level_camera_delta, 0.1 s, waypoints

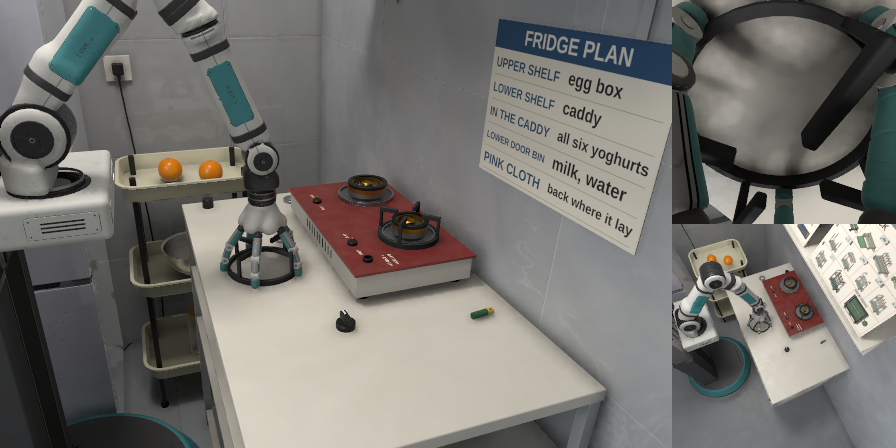R -152 612 1101, 0 100 0, 50 0 -86, 158, tips 0 -88 147, 82 -26 147, 50 69 147, -52 71 147, -85 -27 147. Base. Camera 626, 1 42 91, 100 -2 0

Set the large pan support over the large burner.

R500460500500501499485t500526505i463511505m477468504r522469506l538512506 B501500500
